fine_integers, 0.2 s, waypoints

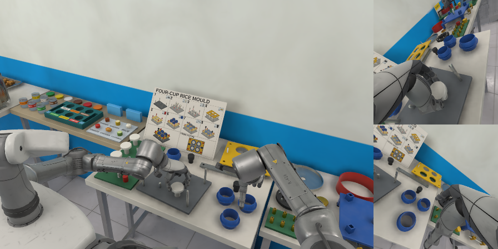R 590 -330 190, 0 0 -100, 100 0 0, 104, tips 9 -10 133, 25 112 135, 7 113 135, -11 113 131. L 596 -45 68, 1 -1 -100, -82 58 -1, 47, tips 13 -18 134, 25 -81 135, 5 -82 135, -11 -47 60. Base. Camera -129 -496 893, 74 43 -52, 51 -86 3
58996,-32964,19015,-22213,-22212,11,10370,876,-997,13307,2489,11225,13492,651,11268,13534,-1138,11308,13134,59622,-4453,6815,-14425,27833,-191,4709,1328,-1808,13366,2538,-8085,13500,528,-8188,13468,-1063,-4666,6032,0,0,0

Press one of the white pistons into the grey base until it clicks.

59179,-32997,18946,-22216,-22213,22,10370,876,-993,13308,2491,11221,13493,655,11266,13535,-1140,11305,13136,59689,-4276,6500,-14502,27860,-68,3218,2127,-7519,10790,2222,-5033,12534,543,-5173,12315,-1062,-4672,6032,-1,6,2
